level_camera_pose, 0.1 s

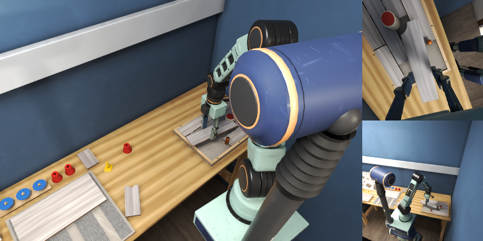R 158 867 775, -1 100 0, 52 0 -86, 56. Base. Camera 975, 3 72 69, 100 -4 0
R540717444499600500552500414056 B500500500

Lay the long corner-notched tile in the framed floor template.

R547722449500600500564500423045
